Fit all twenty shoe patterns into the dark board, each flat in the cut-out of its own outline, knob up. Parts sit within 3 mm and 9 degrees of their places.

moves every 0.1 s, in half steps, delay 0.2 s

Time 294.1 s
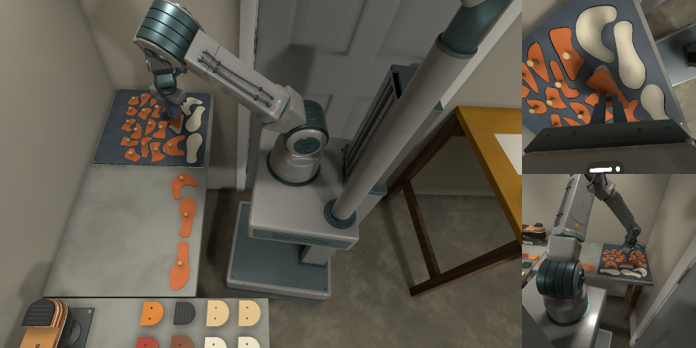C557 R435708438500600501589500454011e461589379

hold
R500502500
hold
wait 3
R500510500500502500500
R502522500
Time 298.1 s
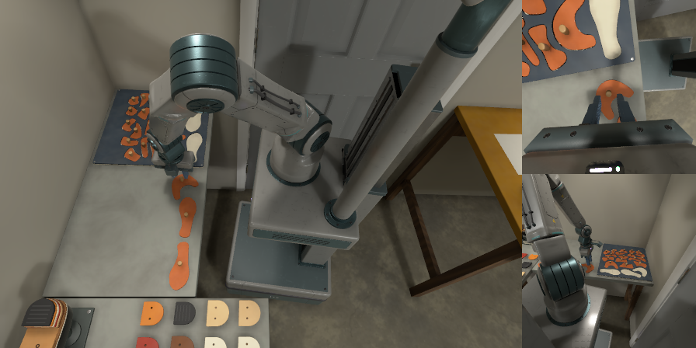C557 R449711376501599512600500491028e483578338

R500512500
R500522498
R500528500
R500526500
R500520500
R500512500
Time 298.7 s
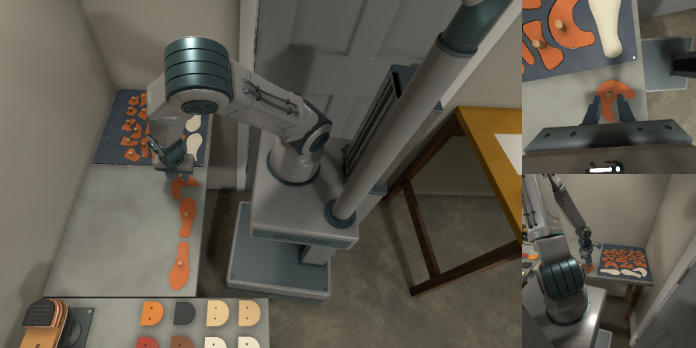C557 R449714376501599512600500491028e480580339

R500506500
hold
hold
R500500500500500500472
hold
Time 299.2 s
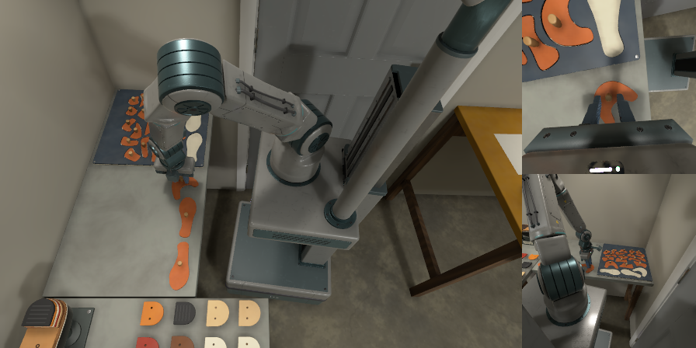C557 R449717376501599512600500491028e477581340

hold
hold
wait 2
R500482500
R500462502
R500452508500498500500
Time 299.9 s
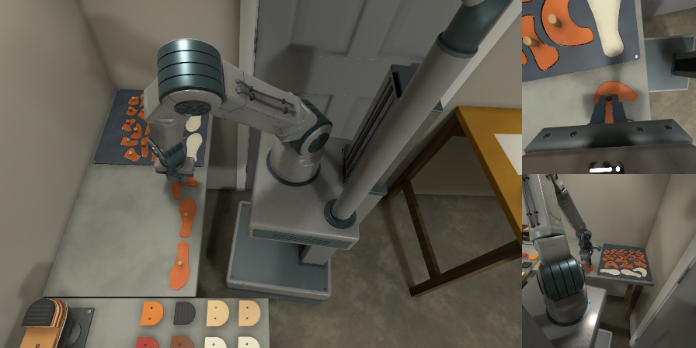C557 R449717376501599512600500491011e478581340

R499456521500496500500
R496470542500494500500
R496484565500494500500
R493494586500494500500
R492498599500492500500e466504562
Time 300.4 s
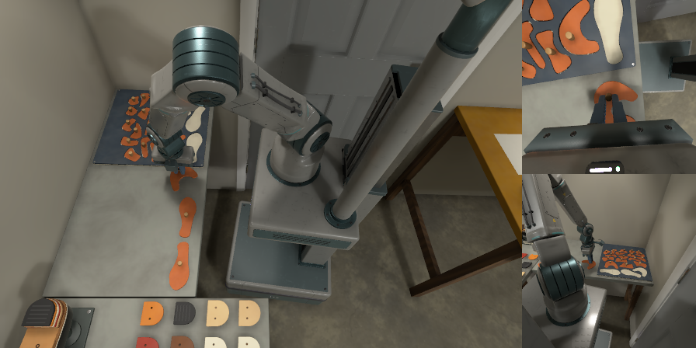C557 R449708380500599512600501494011e483575341

R492500605502492500500e465508567
R492502607502492500500e467508572
R492500607500492500500
R494500605500494500500
R494500605500494500500
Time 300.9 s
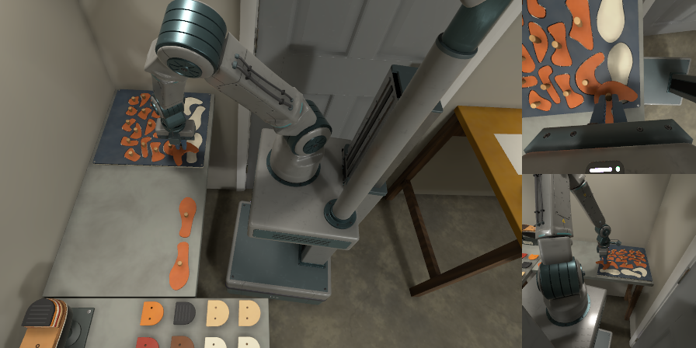C557 R447707405500599512600500500011e475576358

R492500605500492500500
R492500605500492500500
R492500605500492500500
R494500605502492500500
R493500603502494500500
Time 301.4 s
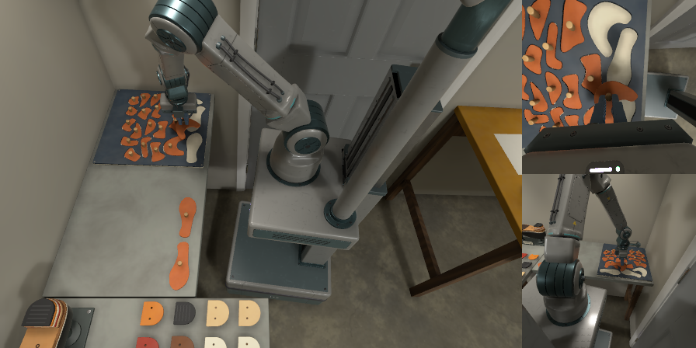C557 R445707433499599512600500507011e470579378

R492500599500494500500
R492502591500492502500
R496506573500492502500
R497506552e492522533
R497506530500496500500
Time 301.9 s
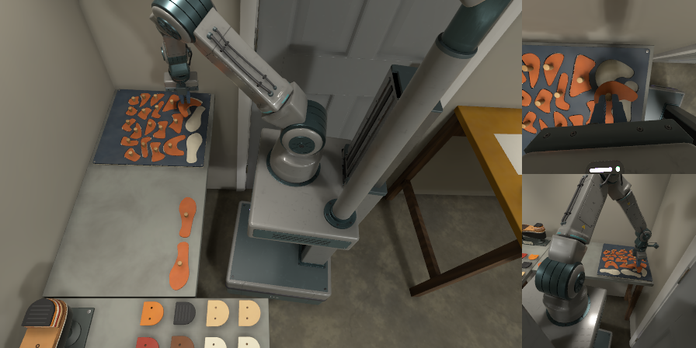C557 R444707459499599512599500513011e467585396

R497506513
R500506506
hold
hold
hold
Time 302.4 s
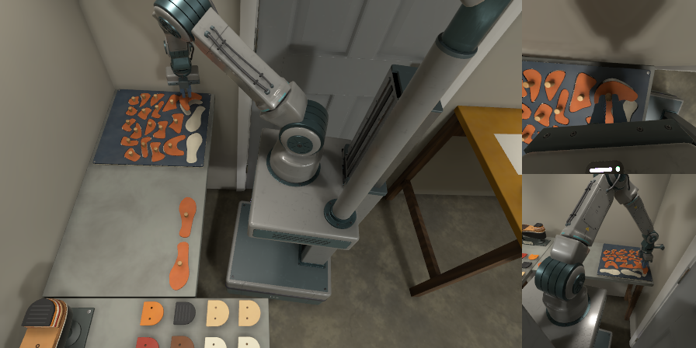C557 R443709467498599512599500517011e465589401

hold
R500500500
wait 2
R502512500500498500500
R501522498
R501528498
R500526500
R500520500
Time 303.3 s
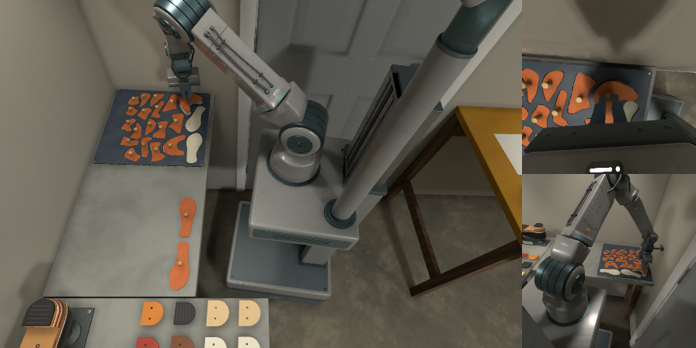C557 R443712467498599512598500517011e465590402

R500512500500500500517
R500506500
hold
hold
hold
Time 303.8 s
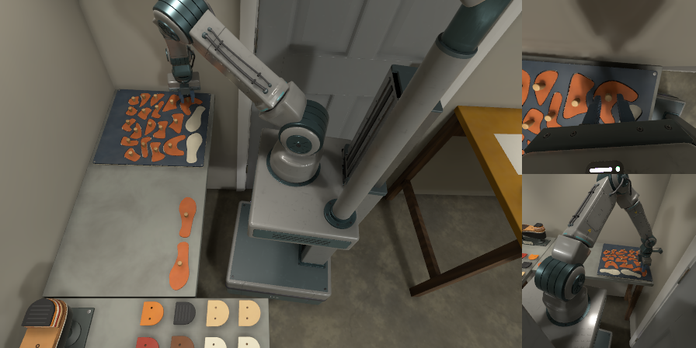C557 R443716467498599512598500518028e464593404

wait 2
R500484500
R501468498
R501460489500502500500
R503462479500504500500
R505474455498506500500
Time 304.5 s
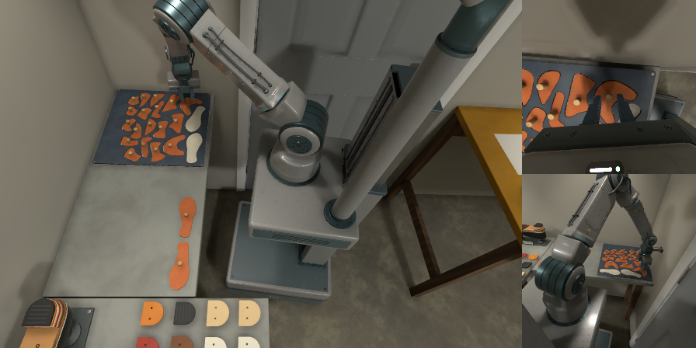C557 R443712466498599512598500517028e465589402

R509486430498508499500
R511494404498510499500
R512498392498510499500
R514500385496508501500
R514500385496508499500
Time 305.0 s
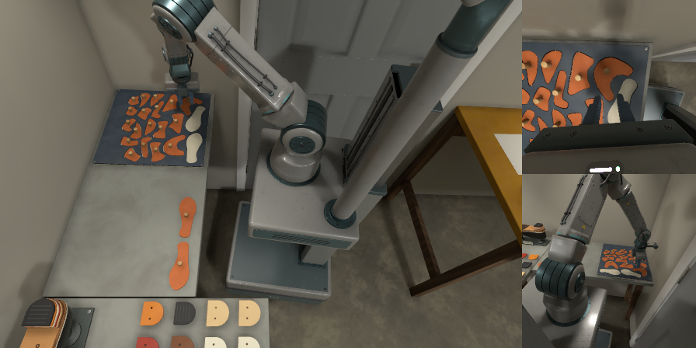C557 R445707453499599511599500512028e467583392

R514500385496510499500e517478428
R514500385498510499500e518480425
R514500385498508500500e523480428
R514500385496508501500
R514500385496508499500
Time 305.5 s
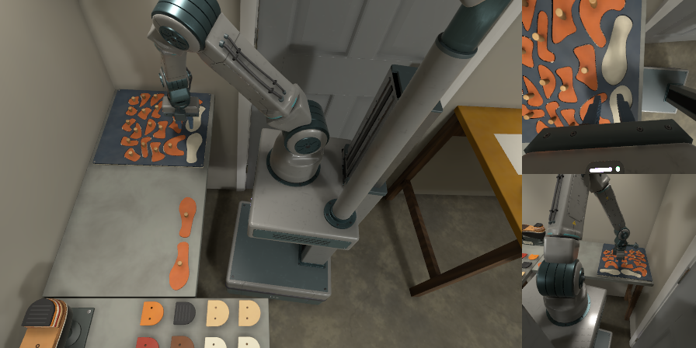C557 R449707420500600508600500503028e473575370

R514500385496510499500
R512500385496510499500
R514498385496508501500
R514500385498508500500
R514500385498508500500
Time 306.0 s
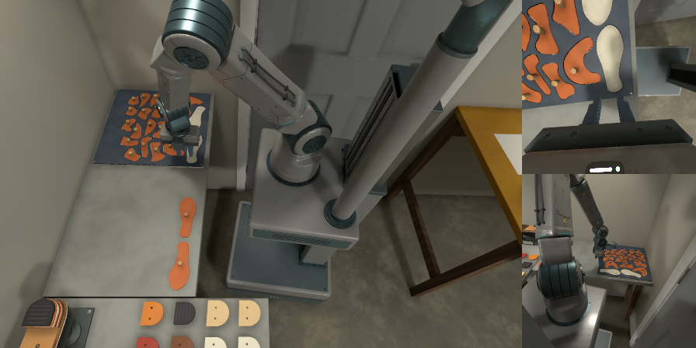C557 R452707393500600505600500495028e480573356

R512500385496510499500
R512500385496510499500
R512502392496508501500
R512506400496508501500e538508445
R509512421496508501500
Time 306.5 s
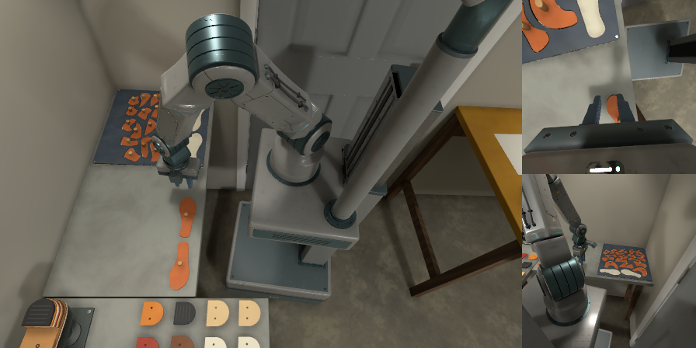C557 R455707363501600503599500487028e491572339

R508514442496508501500
R504514466
R502510483498502500500
R499506496
R500504500
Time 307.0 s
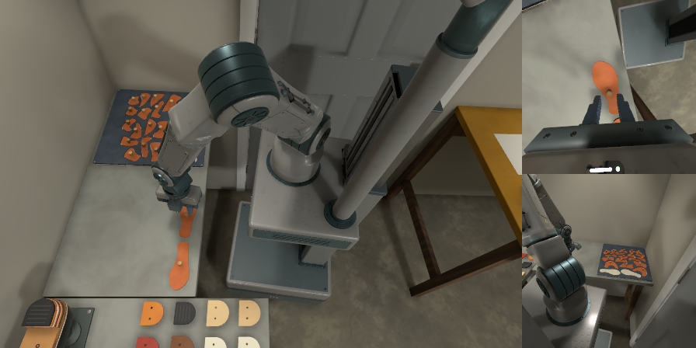C557 R457710344500600500598500481028e496574329

hold
hold
hold
R500510500
R500520502
R500526502
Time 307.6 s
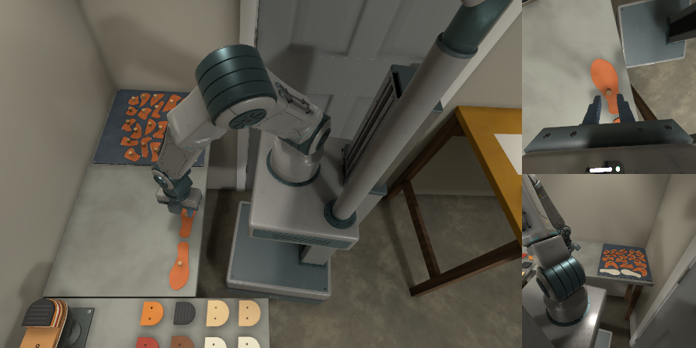C557 R457711344500600500598500480028e495575329

R500524500500502500500
R502520500
R500514500
hold
hold
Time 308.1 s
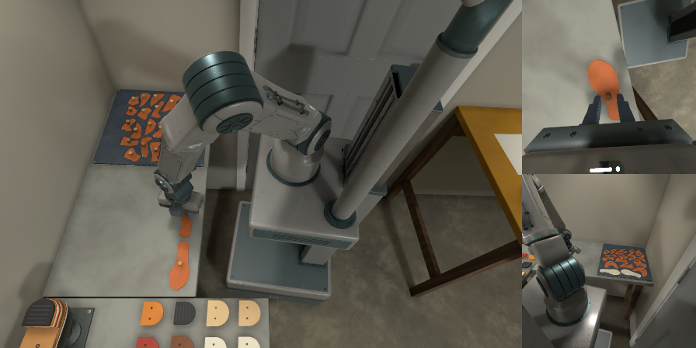C557 R457717344500600500598500480028e490578329

hold
R500500500500500500472
hold
hold
hold
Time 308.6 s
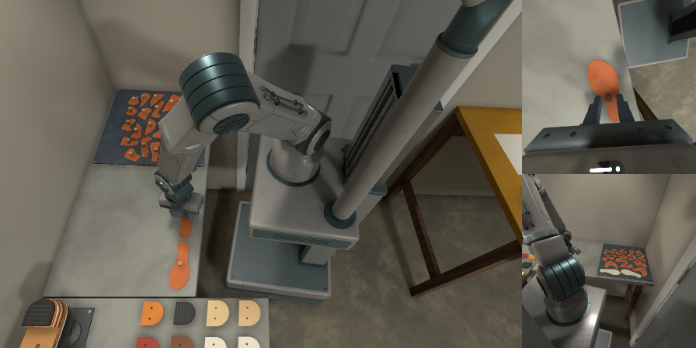C557 R457718344500600500598500480013e489578329

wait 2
R500482500
R500464502500498500500
R501454506500490500500
R501458512500482500500
R497472521500472500500
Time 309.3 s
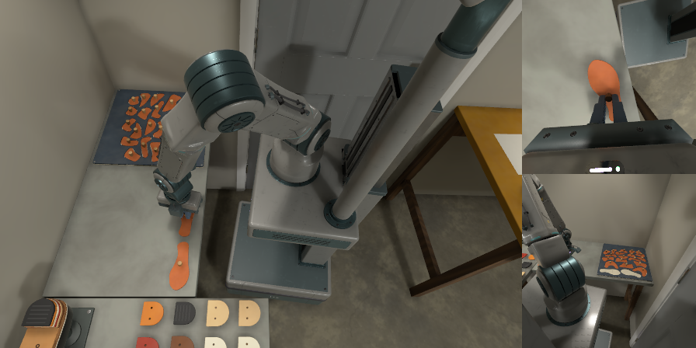C557 R457714344500600500598500480011e493576329

R498484533500464500500
R497494546500460500500
R499498552500458498500
R500500556500460498500
R497500554500460500500
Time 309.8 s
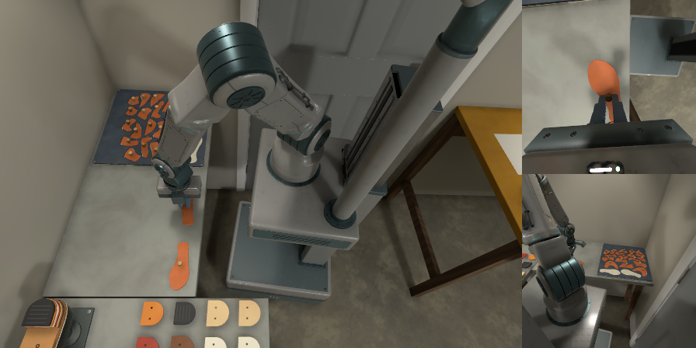C557 R457708351499600500600501506011e495571337

R498500556500460500500
R498500556502460500500
R498500556502460500500
R497500554500460500500
R499500554500460500500
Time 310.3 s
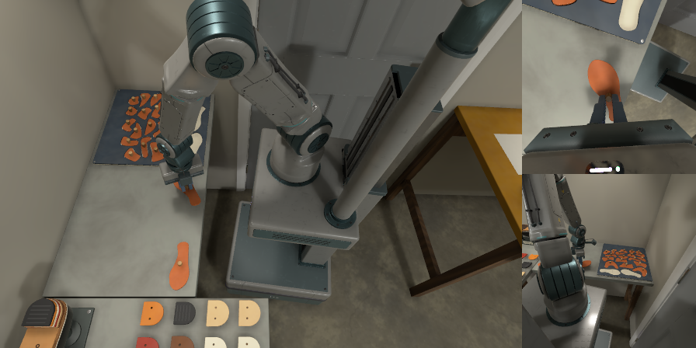C557 R457708365500600500591500541011e488569350

R500500556500460500500
R498500556500458500500e489498546
R498500556500458500500
R497500554500460500500
R497500554500460500500
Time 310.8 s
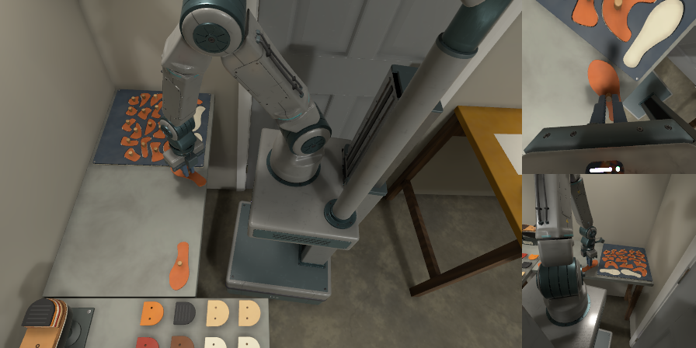C557 R456708381500600500567500574011e484568365

R498500556500460500500
R497500554500460500500
R497500554500460500500
R497500554500460500500
R498500556500460500500
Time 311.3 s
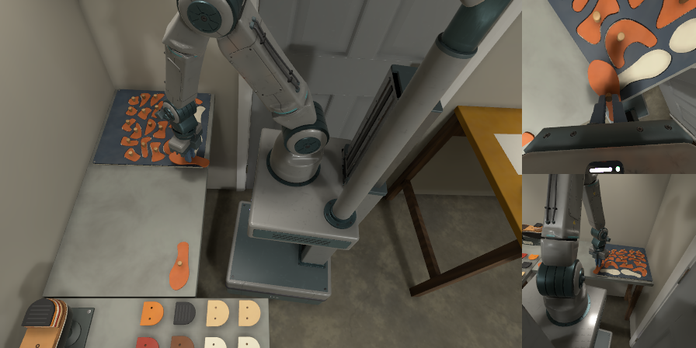C557 R455708395500600500536500593011e483568378

R498498556500460500500
R497500554500460500500
R499500554500460500500
R497500554500460500500
R497500554500460500500
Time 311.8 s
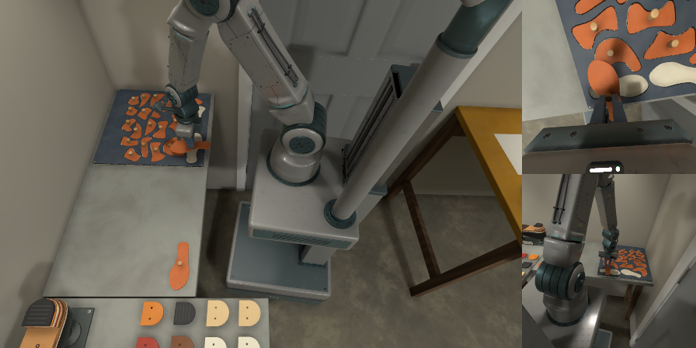C557 R455708409500600500501500600011e484569391

R497500554500460502500
R497500554500460502500
R498498556500460500500
R497500554500458500500
R497500554500460500500
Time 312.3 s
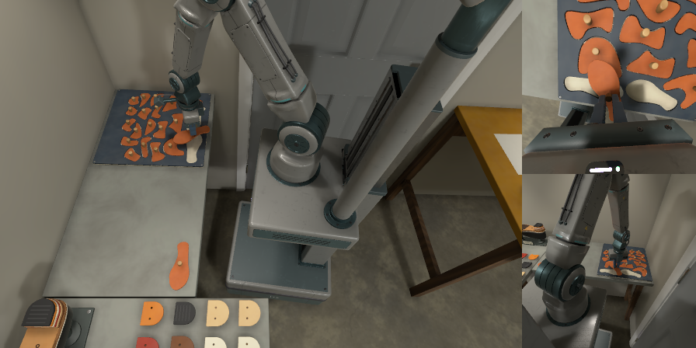C557 R454708423499600500465500594011e486570402

R499500554500460500500e507510535
R499500554500460500500
R497500554500460502500
R497500552500460502500
R498502548500460500500
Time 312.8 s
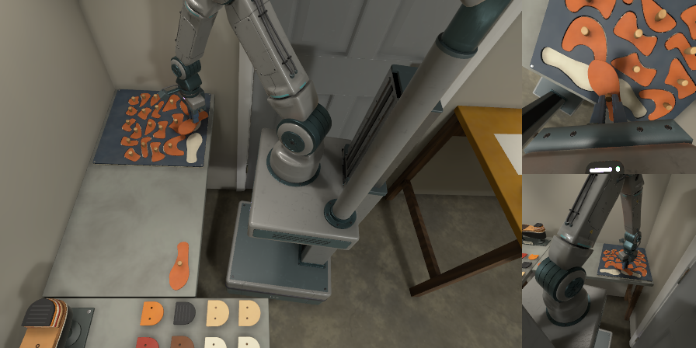C557 R454708438500600499433500575011e488573413

R499504537500462500500
R499508527500468500500
R500506515500476502500
R500506506500486500500
R500506502500494500500
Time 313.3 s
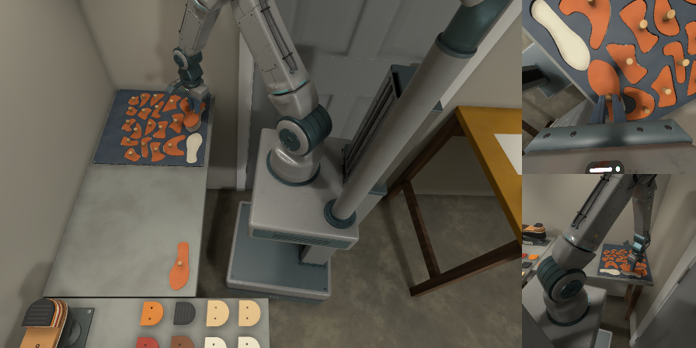C557 R454709448500600499413500549011e491576421

hold
hold
R500500500
hold
hold
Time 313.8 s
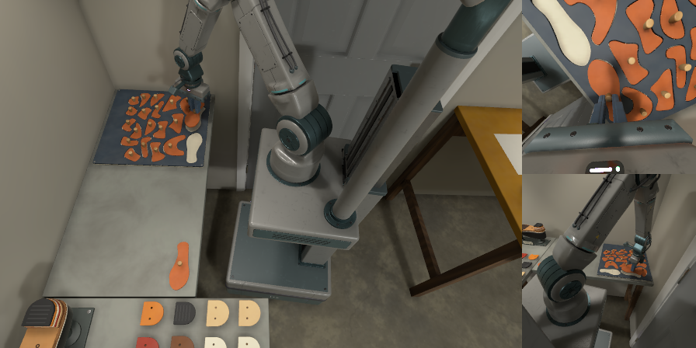C557 R454710448500600499411500545011e490576421

hold
R502510500498498500500
R501522498495498503500
R500528500
R500528500
R500522498
R502516500500500500517
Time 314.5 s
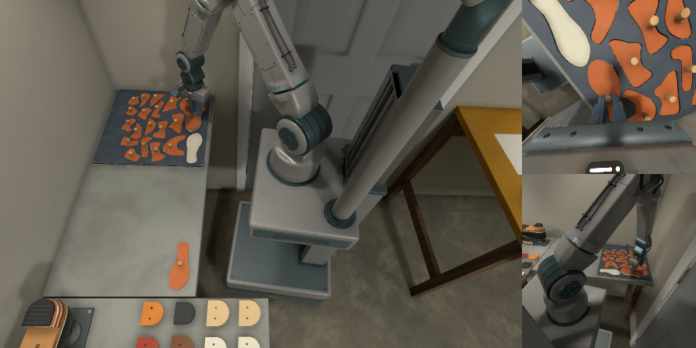C557 R454714448498600497411500545011e490579425

hold
hold
hold
hold
hold
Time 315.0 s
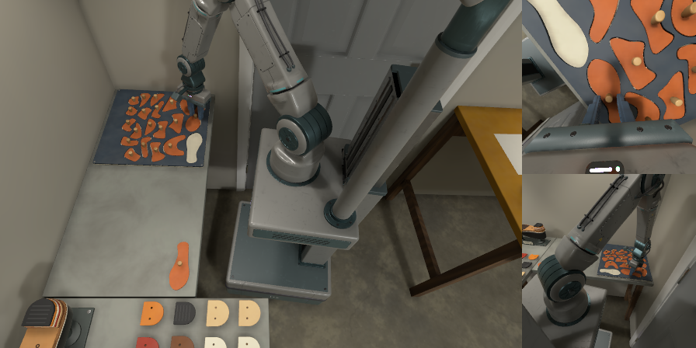C557 R454717448498600497411500545028e489581426

hold
R500482500
R500466498
R499456490500492500500
R501458479500482500500
R501470456500472500500
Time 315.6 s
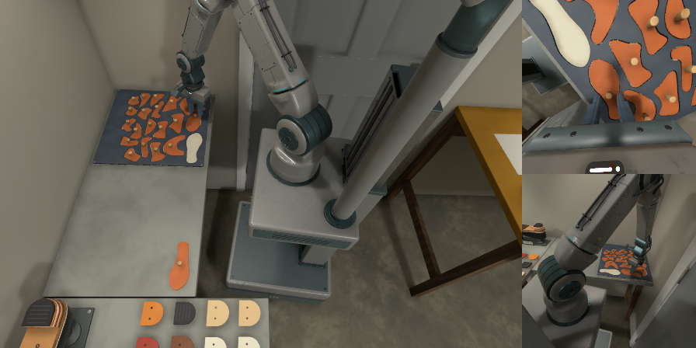C557 R454713448498600497410500544028e490579425

R502484434500466500500
R502494409500464500500
R502498396500464500500
R503498390500462500500
R503500390502462500500
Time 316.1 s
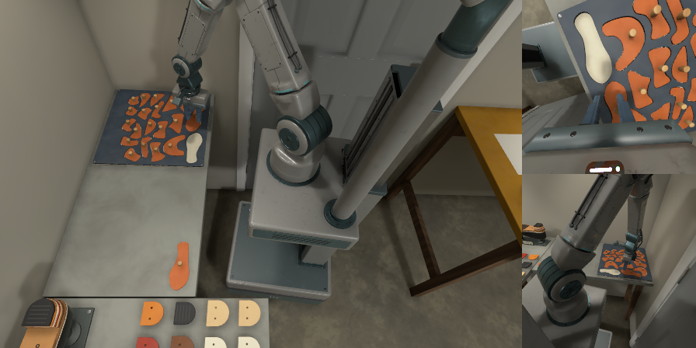C557 R454707432499600497402499519028e493572417

R503500390502462500500
R502500388500462500500e480488437
R501500390500462500500
R503500390500464500500
R503500390500464500500
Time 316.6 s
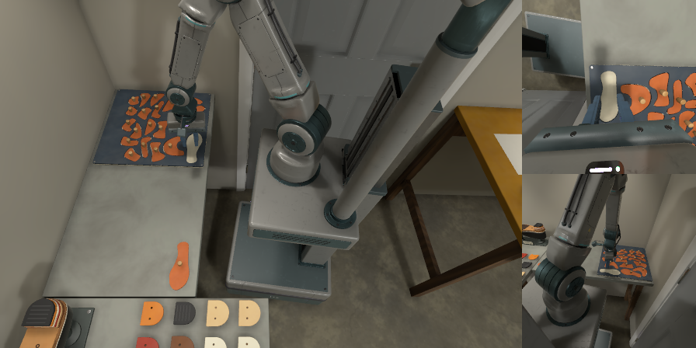C557 R455707403500600498401499484028e489568403

R503500390500462500500
R503500390500462500500
R503500390500462500500
R503500390500464500500
R503500390500464500500
